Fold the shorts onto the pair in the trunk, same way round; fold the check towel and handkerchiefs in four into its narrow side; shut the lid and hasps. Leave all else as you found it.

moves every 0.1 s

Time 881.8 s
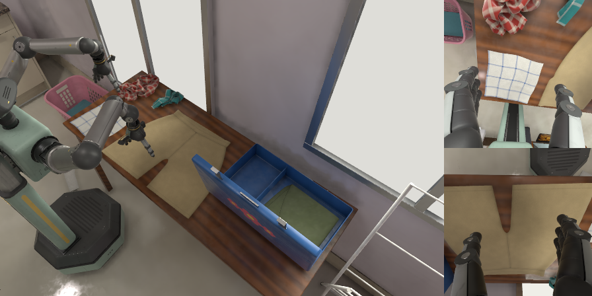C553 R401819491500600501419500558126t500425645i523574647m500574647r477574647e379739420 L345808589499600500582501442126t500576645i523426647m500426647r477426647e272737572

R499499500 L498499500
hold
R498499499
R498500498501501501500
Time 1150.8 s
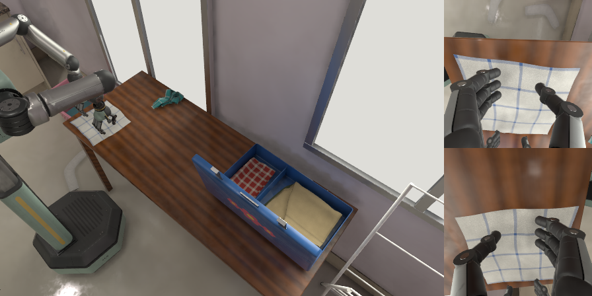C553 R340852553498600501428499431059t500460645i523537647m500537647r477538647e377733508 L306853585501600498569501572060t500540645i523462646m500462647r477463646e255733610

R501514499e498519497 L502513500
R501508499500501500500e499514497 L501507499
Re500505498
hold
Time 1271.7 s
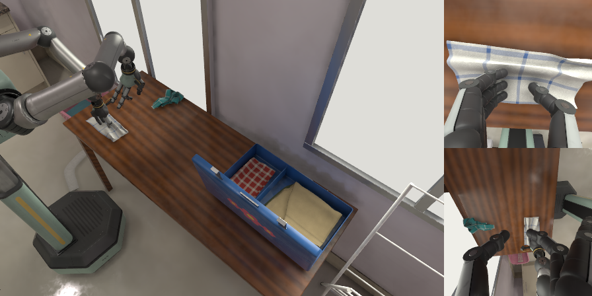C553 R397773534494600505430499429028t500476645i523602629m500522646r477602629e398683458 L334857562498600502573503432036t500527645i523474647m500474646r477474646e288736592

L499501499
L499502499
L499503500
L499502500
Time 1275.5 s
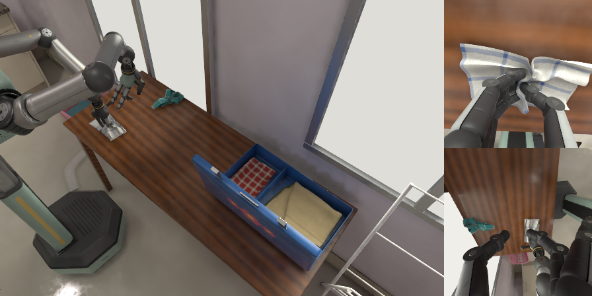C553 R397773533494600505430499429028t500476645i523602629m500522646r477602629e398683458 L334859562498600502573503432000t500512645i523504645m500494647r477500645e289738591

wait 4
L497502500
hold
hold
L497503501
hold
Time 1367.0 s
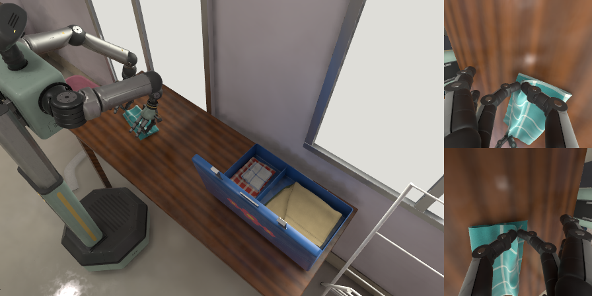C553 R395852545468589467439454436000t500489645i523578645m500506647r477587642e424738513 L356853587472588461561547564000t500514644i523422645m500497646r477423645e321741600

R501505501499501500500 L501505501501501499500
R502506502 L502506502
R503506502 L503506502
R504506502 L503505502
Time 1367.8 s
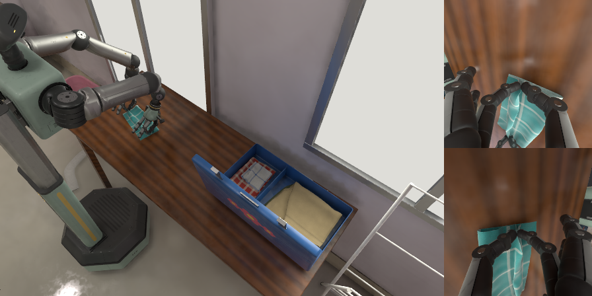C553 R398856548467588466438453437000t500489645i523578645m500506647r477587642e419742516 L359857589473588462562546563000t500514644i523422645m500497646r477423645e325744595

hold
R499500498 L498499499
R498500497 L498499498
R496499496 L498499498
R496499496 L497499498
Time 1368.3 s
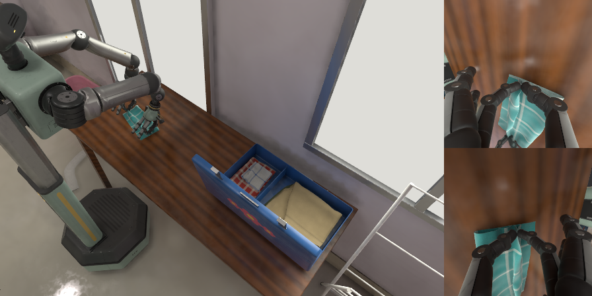C553 R397856547467588466438453437000t500489645i523578645m500506647r477587642e420742515 L359857589473588462562546563000t500514644i523422645m500497646r477423645e324744596

R495499495 L497499497
R494499494 L497499497
R494499494 L497499497
R494500494 L497499497499499500500
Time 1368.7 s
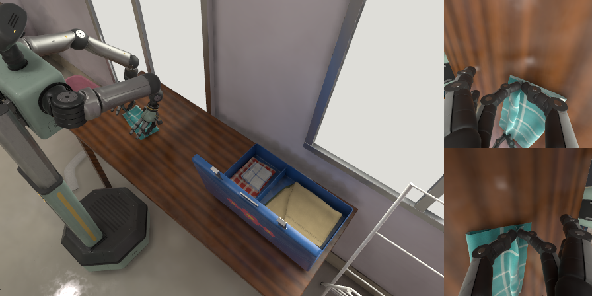C553 R395856545467588466438453437000t500489645i523578645m500506647r477587642e421741514 L358857589473588462562546563000t500514644i523422645m500497646r477423645e323744597

R494500494 L496500497
R494499494 L496500497500500501500
R495499494501499501500 L497499497
R496499495 L498499497
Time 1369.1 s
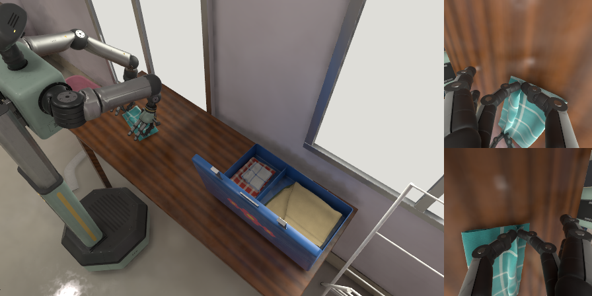C553 R393857543467588466439453436000t500489645i523578645m500506647r477587642e423742512 L357857588472588461561547563000t500514644i523422645m500497646r477423645e323744597

R497499496500500500500 L498499498
R497499497
L498499499
hold
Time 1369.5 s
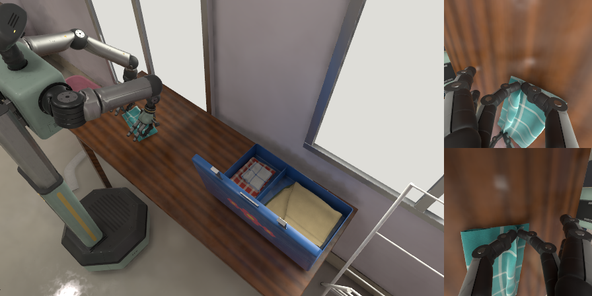C553 R392856542467588466439453436000t500489645i523578645m500506647r477587642e423742511 L357857587472588461561547563000t500514644i523422645m500497646r477423645e322744597

hold
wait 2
Rt500511495i500502499m500481490r500504497 L498498498t500490496i500498499m500515491r500497499
R499498498t500502498i500512494m500495496r500508494 L498498498500500499500t500498499i500488494m500501497r500489495
R498498498t500491500i500518489m500511499r500514489 L498498499t500507501i500486492m500486500r500479488
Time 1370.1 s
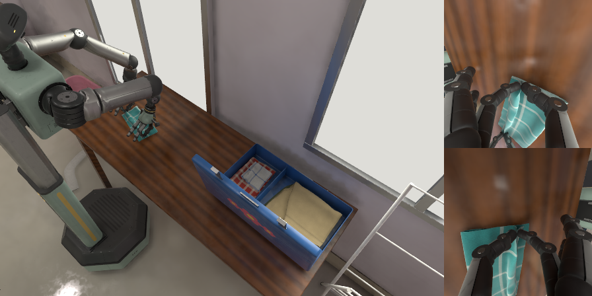C553 R392856542467588466439453436000t500489645i523581644m500506647r477587641e424741511 L356857587473588461562547563000t500514644i523419644m500497646r477419644e321744598

R498498499t500487500i500516490m500516499r500513490 L498497498t500510501i500479486m500481501r500482488
R499498498t500486500i500512491m500517500 Lt500511501m500481501r500485488
R499497498t500492500i500510492m500510500 L499497498t500507501i500489492m500489501r500495495
Rm500504500r500504497 L498497499t500503500m500496500r500497498
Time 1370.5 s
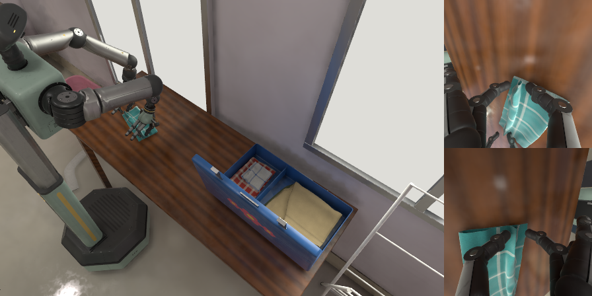C553 R391856541467588466439453436026t500477645i523598633m500521646r477596635e424741511 L356856587473588461562547563027t500523645i523399631m500479646r477403634e321743599

R499498499 L498497499i500498498
R498497498r500504497 L498498498r500496497
Rr500504496 L498498498i500498498r500495496
R498498498r500504496 L498498498
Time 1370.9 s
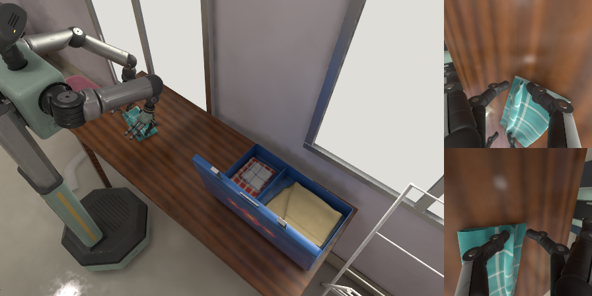C553 R391855541467588466439453436028t500476645i523602629m500522646r477599632e425741511 L356856586473588461562547563028t500524645i523399631m500478646r477400631e320743599

R498498499 L498497498
R499498499r500502498
hold
hold
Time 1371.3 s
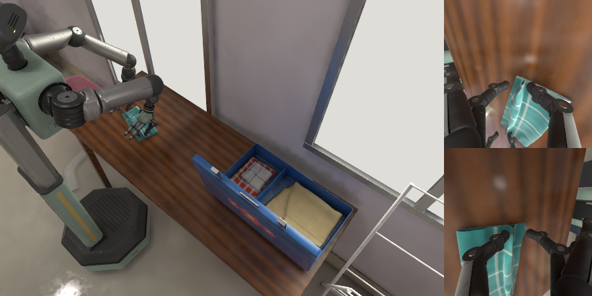C553 R391855541467588466439453436028t500476645i523602629m500522646r477597634e425740510 L355855586473588461562547563028t500524645i523399631m500478646r477397629e319742600

R499497499501500499500r500503498 L499497499501500499500
R499496499502500498500 L499494499503500497500
R500494499503500497500r500504496 L499490500505500496500
R500492498504500496500r500504496 L499487500506500494500
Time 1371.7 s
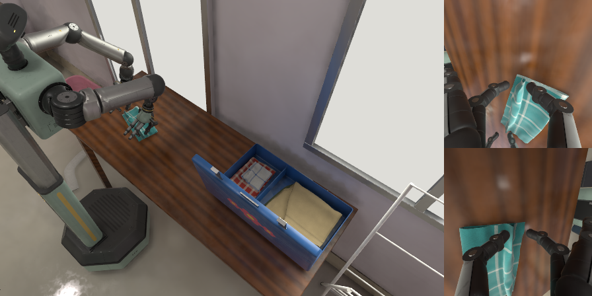C553 R391853541470591469437458435028t500476645i523602629m500522646r477600631e427739509 L355853587477591466564540566028t500524645i523399631m500478646r477397629e315740603

R500490498505500495500r500503497 L500483500507500492500
R501488498506501494500 L500481499509500491500
R501485498507500493500 L500482499511500490500
R501482498508500493500e510484493 L499484499511501489500
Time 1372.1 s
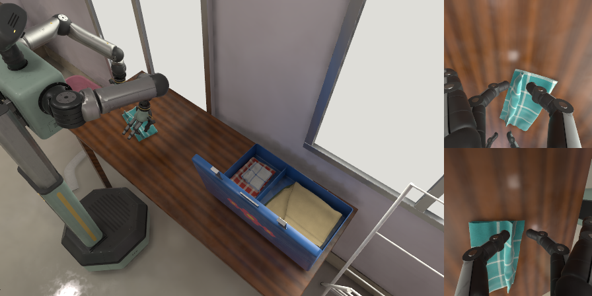C553 R392847541479595479434470431028t500476645i523602629m500522646r477602629e432734504 L356846587491598480569521570028t500524645i523399631m500478646r477397629e304733610

R502481498508500493500 L501488499507507492500
R503481498508500492500 L501492499504513496500
R504481498506500494500 L502494499502516498500e507490499
R505480498505500496500 L502495499501517498500e508490499
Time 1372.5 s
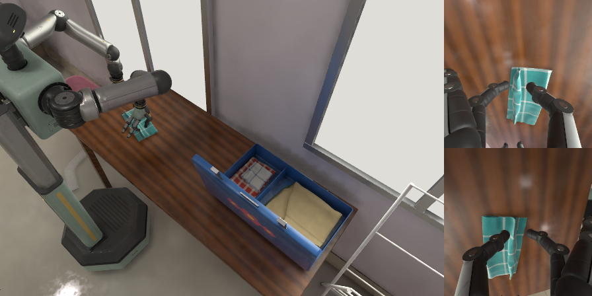C553 R393840541489599488431484429028t500476645i523602629m500522646r477602629e436726500 L356842587495599487580512558028t500524645i523399631m500478646r477397629e302729612

R506479498504500497500 L502495498500518498500
R506478498 L503495497500517499500
R507477500501499500500 L504495497501517499500
R509478500501499500500 L504495497501518498500
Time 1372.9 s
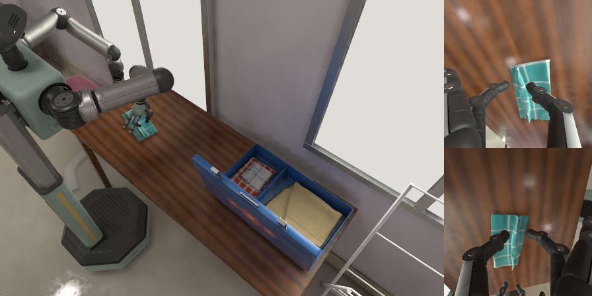C553 R397829540491599493431489428028t500476645i523602629m500522646r477602629e439720496 L358840586493599489594510531028t500524645i523399631m500478646r477397629e305725611

R511477500502500499500 L504496496501518498500
R512475501502500499500e506480490 L505496496501517498500
R513475501502499500500 L506496496501517498500
R514475501 L506496495501517498500
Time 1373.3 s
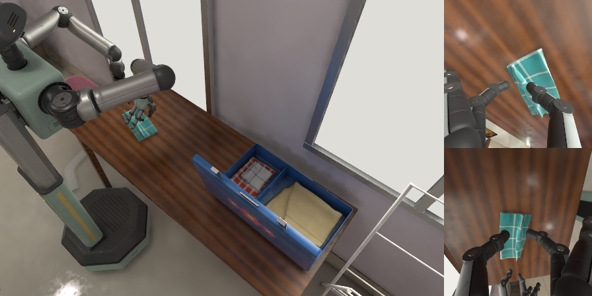C553 R403819541492600496432491427028t500476645i523602629m500522646r477602629e442712491 L361839585494600492600506505028t500524645i523399631m500478646r477397629e309722610

R515475501501500499500 L506497494501517498500
R516473502502500499500 L507497495501518498500
R517473502502499499500 L507497494501518498500
R518471502 L508496493501517498500
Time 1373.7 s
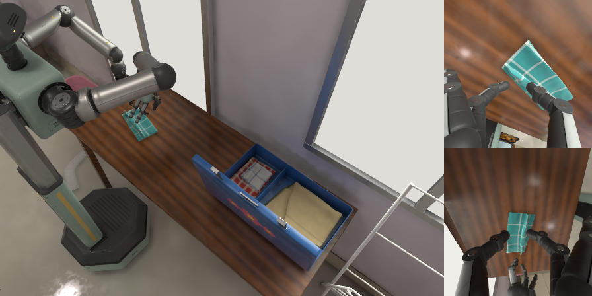C553 R410807542493600498432494427028t500476645i523602629m500522646r477602629e444705484 L364838583495600495597504478028t500524645i523399631m500478646r477397629e313720608

R519471502501500500500 L508497493501517498500
R521471503502500499500 L508498493501517498500
R521470503502499499500 L509498493501517498500
R522469503e499483490 L510498492501517498500
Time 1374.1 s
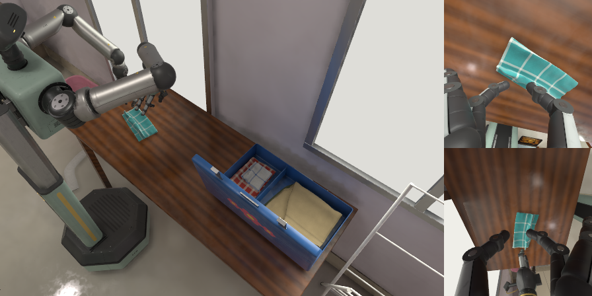C553 R420794543494600501433496426028t500476645i523602629m500522646r477602629e445698478 L369837580497600497588502453028t500524645i523399631m500478646r477397629e317718606

R524468504501500499500e498482491 L510498492501518498500
R523468504502500499500e497482492 L509498492501517499500
R521470504e495478494 L508498492501515499500
R519474503501499499500e494480497 L507499493501514498500
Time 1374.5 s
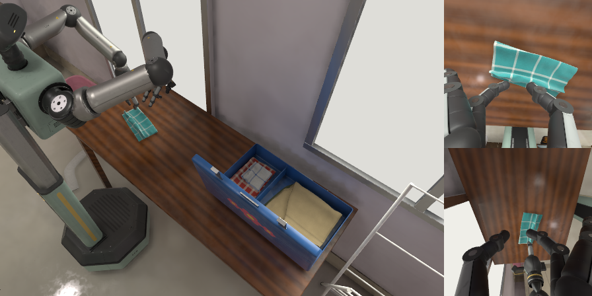C553 R430781545494600503433499426028t500476645i523602629m500522646r477602629e444689473 L373837577498600499574501433028t500524645i523399631m500478646r477397629e323717602

R516478503501499499500e495486498 L507499494501512498500
R513482502e497491499 L505499496500509499500
R510485502 L504499497500506499500
R507489502501500500500 L502499497500504499500
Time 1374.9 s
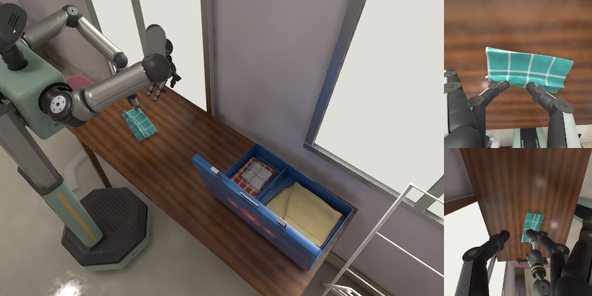C553 R436773546495600504434500425028t500476645i523602629m500522646r477602629e442684471 L376837575500600500565500424028t500524645i523399631m500478646r477397629e325716600

R502495500 L500500498500503500500
hold
hold
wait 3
R498499501 L499499500
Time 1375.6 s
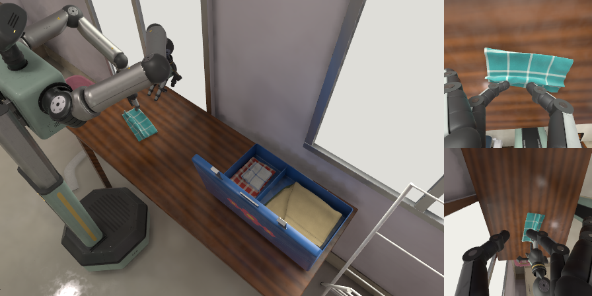C553 R437773546495600505434500425028t500476645i523602629m500522646r477602629e442684471 L376837575499600500563500423028t500524645i523399631m500478646r477397629e326716600

hold
hold
hold
L499504499t500504500m500496500
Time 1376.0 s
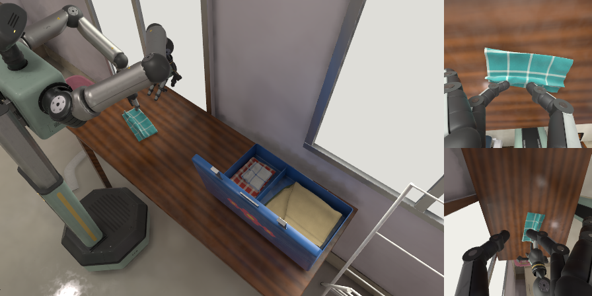C553 R437773547495600505434500425028t500476645i523602629m500522646r477602629e442684471 L376837575499600500563500423028t500524645i523399631m500478646r477397629e326716600

L500509497
L502514494501501500500
L503517493e505523495
L503519493501501500500e502530496
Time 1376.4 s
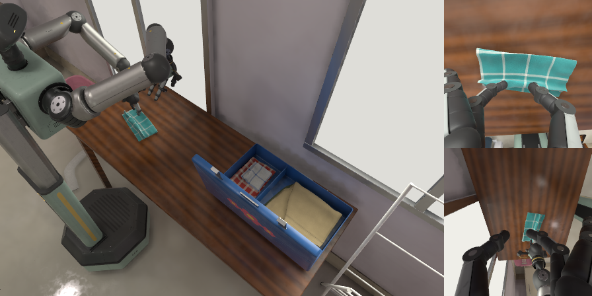C553 R437773547495600505434500425028t500476645i523602629m500522646r477602629e442684471 L377843573499600500563501422035t500527645i523399631m500474646r477397629e328722598

L503520494501502500500e503528494
L503520493501502500500e505523492
L502519492501501500500
L502515494501501500500
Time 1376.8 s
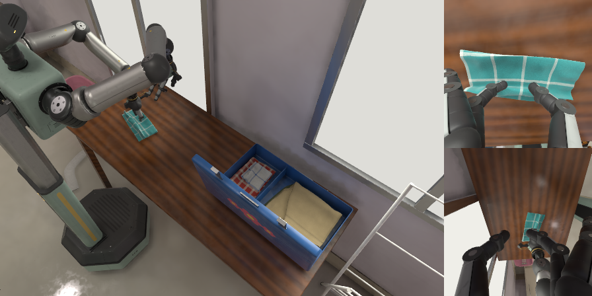C553 R437773547495600505434500425028t500476645i523602629m500522646r477602629e442684471 L379853569498600502560502420036t500528645i523399631m500474646r477397629e330732595

L501510495
L500505498
hold
hold
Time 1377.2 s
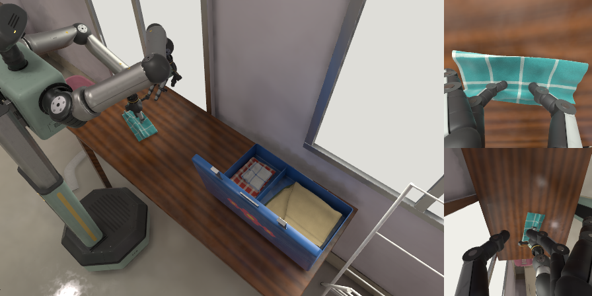C553 R437773547495600505434500425028t500476645i523602629m500522646r477602629e442684471 L380855569498600502560503420036t500528645i523399631m500474646r477397629e331734594

hold
L501504500501501500500
L502508500e501511495
L501506499
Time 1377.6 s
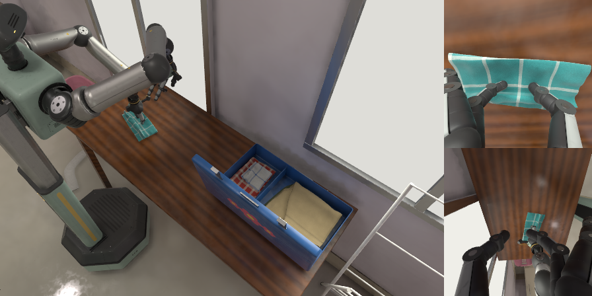C553 R437773547495600505434500425028t500476645i523602629m500522646r477602629e442684471 L381857569498600503559503420036t500528645i523399631m500474646r477397629e331736592

hold
hold
hold
hold
L498501500
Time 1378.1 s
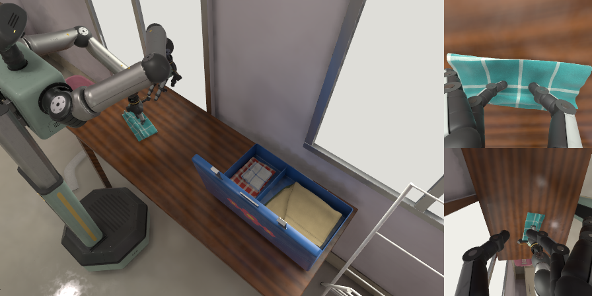C553 R437773547495600505434500425028t500476645i523602629m500522646r477602629e442684471 L381858569498600503559503420036t500528645i523399631m500474646r477397629e331737592

L498502500
R498499500 L499503500
L499502500
L499502500
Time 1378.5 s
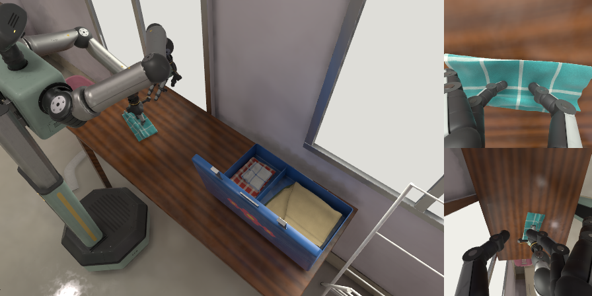C553 R437773547495600505434500425028t500476645i523602629m500522646r477602629e442684471 L381859569498600503559503420036t500528645i523399631m500474646r477397629e331738592

L499502500
L499502500
L498503501
Lt500501501
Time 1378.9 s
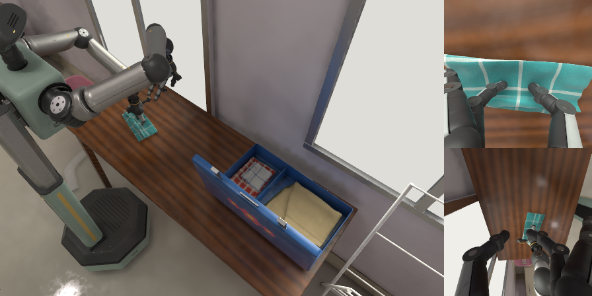C553 R436773546495600505434500425028t500476645i523602629m500522646r477602629e442684471 L381860569499600502559503419035t500527644i523399631m500474646r477397629e331738592

hold
hold
Lt500498500m500503500
Lt500496500m500505500
hold
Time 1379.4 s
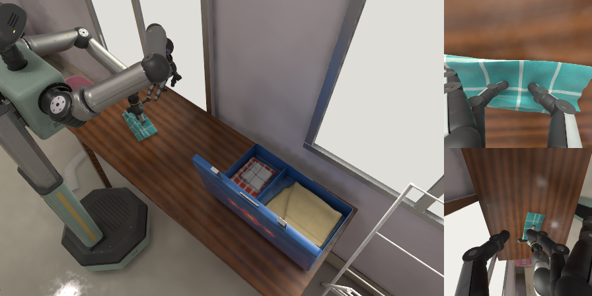C553 R437773547495600505434500425028t500476645i523602629m500522646r477602629e442684471 L381860569499600502559502419031t500526644i523399631m500477646r477397629e331738592

L498502500m500504500
Lt500496500i500498498m500504500
Lm500504500
Lm500505500
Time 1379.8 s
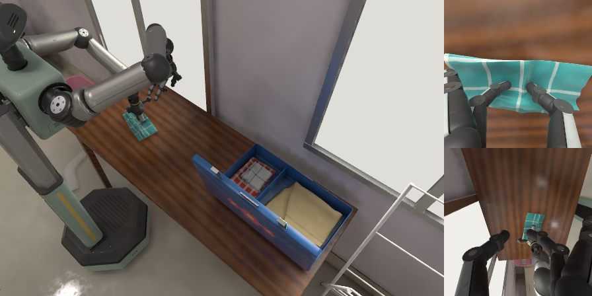C553 R437773547495600505434500425028t500476645i523602629m500522646r477602629e442684471 L381860569499600502559502419024t500523644i523400631m500481646r477397629e331738592

Lt500497501m500505500
L498502501t500497501m500505500
Lt500497501m500505500
Lt500496500m500505500
